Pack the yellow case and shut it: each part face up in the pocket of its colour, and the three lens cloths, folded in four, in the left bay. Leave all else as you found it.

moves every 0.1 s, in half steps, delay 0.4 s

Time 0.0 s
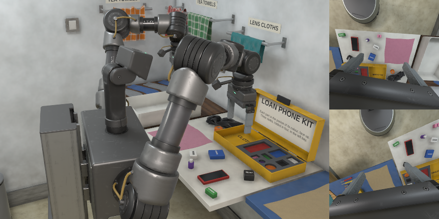C523 R561630521500600500470500595110e521557459 L513629625500600500470500595110e451563607

hold
B500500502
B500500508
B500500516
B500500524
L497500501 B500500532
L497500501 B500500539
R499500502 L497500501 B500500546
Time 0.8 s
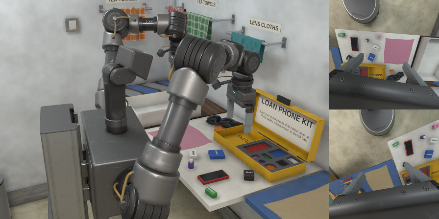C523 R561630523500600500469500595110e521557460 L511629626500600500469500595110e451563607

B500500553
B500500559
L497500501 B500500565
B500500571
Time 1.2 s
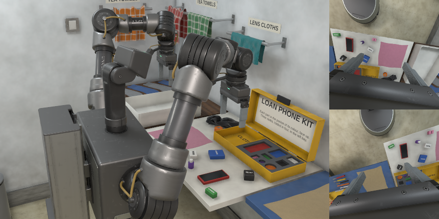C523 R557630533500600500460500591110e523557466 L497629631500600500460500591110e440563607

R497498501 B500500574
B500500577
B500500581
L498498499 B500500584
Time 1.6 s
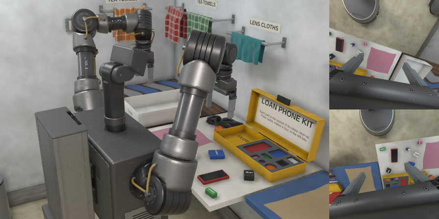C523 R547630551500600500444500583110e526557478 L471629637500600500444500583110e420563603

B500500586
R498500499 B500500587
B500500587
B500500587
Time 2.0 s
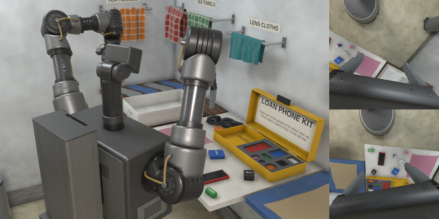C523 R530630571500600500427500568110e525557495 L436629637500600500427500568110e395563593

B500500585
B500500584
B500500582
B500500578
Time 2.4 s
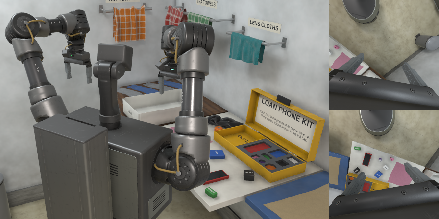C523 R506630588500600500412500547110e521557513 L399629628500600500412500547110e370563575

B500500574
L503500499 B500500568
R503500499 B500500563
B500500556
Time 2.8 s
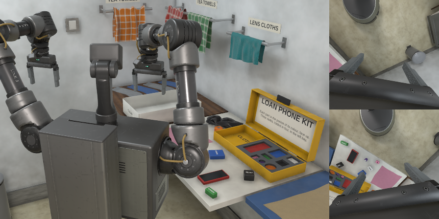C523 R480630598500600500403500525110e513557529 L366629611500600500403500525110e351563552

B500500551
B500500544
L502498501 B500500537
R503500499 B500500528
